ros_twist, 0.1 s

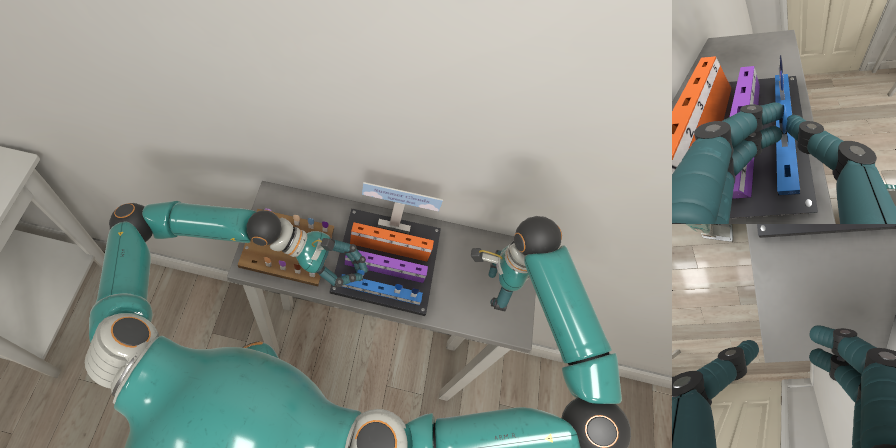R 454 -371 179, 1 0 -100, 99 11 1, 44, tips 0 -31 145, 12 30 146, -12 31 147. L 417 -86 102, 9 -88 -47, -99 -3 -12, 1, tips 0 9 145, 12 -8 147, -12 -9 146. Base. Camera -31 -174 1198, 44 14 -89, 34 -94 2

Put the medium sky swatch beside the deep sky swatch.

right_twist: {linear: {x: 0.000, y: 0.000, z: 0.000}, angular: {x: 0.00, y: 0.00, z: 0.00}}
right_gripper: {position: 0.045}
right_thumb: {thumb_x: 0.000, thumb_y: 0.000, thumb_z: 0.000}
right_index: {index_x: 0.000, index_y: 0.000, index_z: 0.000}
right_middle: {middle_x: 0.000, middle_y: 0.000, middle_z: 0.000}
left_twist: {linear: {x: 0.015, y: -0.136, z: -0.050}, angular: {x: -0.01, y: -0.03, z: -0.02}}
left_gripper: {position: 0.000}
left_thumb: {thumb_x: 0.000, thumb_y: 0.000, thumb_z: 0.000}
left_index: {index_x: 0.000, index_y: 0.000, index_z: 0.000}
left_middle: {middle_x: 0.000, middle_y: 0.000, middle_z: 0.000}
cmd_vel: {linear: {x: 0.000, y: 0.000}, angular: {z: 0.00}}
